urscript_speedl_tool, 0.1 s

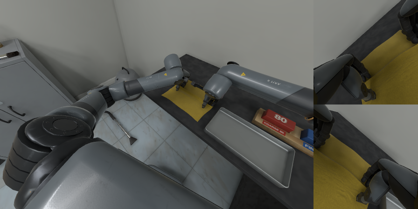R 290 463 375, 2 100 1, 73 -2 69, 28, tips 16 8 123, 24 55 124, 6 51 125, -13 48 121. L 164 463 512, 1 100 3, -73 3 -68, 32, tips 16 -4 123, 24 -53 125, 6 -53 125, -13 -48 121. Base. Camera 479, 0 79 61, 100 0 0

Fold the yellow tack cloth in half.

speedl(in_tool([0.000, 0.015, 0.000, 0.00, 0.00, 0.00]), a=5) # right
rq_move(199) # right
set_thumb([0.000, 0.000, 0.000]) # right
set_index([-0.001, -0.012, 0.000]) # right
set_middle([0.000, 0.000, 0.000]) # right
set_ring([0.000, 0.000, 0.000]) # right
speedl(in_tool([0.000, -0.011, 0.000, 0.00, 0.00, 0.00]), a=5) # left
rq_move(188) # left
set_thumb([0.000, 0.000, 0.000]) # left
set_index([-0.001, 0.014, 0.001]) # left
set_middle([0.000, 0.014, 0.001]) # left
set_ring([0.000, 0.000, 0.000]) # left
set_base([0.000, 0.000, 0.00])
